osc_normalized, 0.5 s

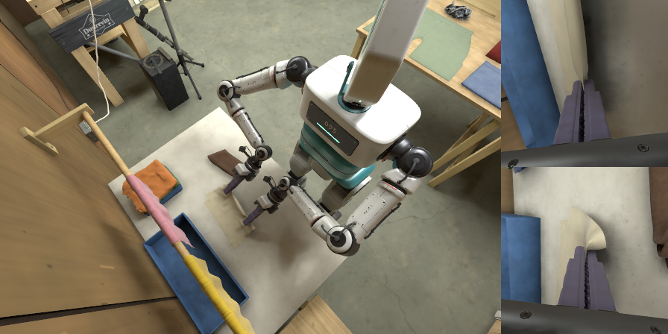R 479 -190 37, 77 -8 -63, -62 7 -78, 2. L 498 -20 36, 78 -8 -62, -61 7 -79, 2. Base. Camera 611 214 1152, -24 -35 -91, -78 62 -4

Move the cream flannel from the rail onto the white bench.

[-0.025, 0.001, -0.014, -0.005, -0.007, -0.006, 1.00, -0.024, 0.003, -0.011, 0.003, -0.016, 0.000, 1.00, 0.000, 0.000, 0.000]
